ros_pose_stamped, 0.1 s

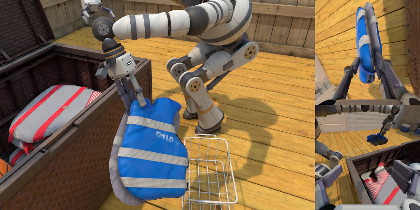R 510 -151 653, -20 88 -43, 96 26 9, 120. L 528 461 564, -25 32 -91, 47 -78 -41, 41. Camera 700 1130 1010, -28 -78 -56, -94 35 -1
right_pose: {position: {x: 0.5098, y: -0.1510, z: 0.6527}, orientation: {x: -0.494, y: -0.687, z: -0.354, w: 0.399}}
right_gripper: {position: 0.1200}
left_pose: {position: {x: 0.5280, y: 0.4606, z: 0.5640}, orientation: {x: -0.941, y: -0.266, z: 0.080, w: 0.194}}
left_gripper: {position: 0.0411}

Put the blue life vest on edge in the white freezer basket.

right_pose: {position: {x: 0.5096, y: -0.1509, z: 0.6529}, orientation: {x: -0.494, y: -0.687, z: -0.354, w: 0.398}}
left_pose: {position: {x: 0.4701, y: 0.4583, z: 0.5413}, orientation: {x: -0.926, y: -0.340, z: 0.116, w: 0.117}}
left_gripper: {position: 0.0295}
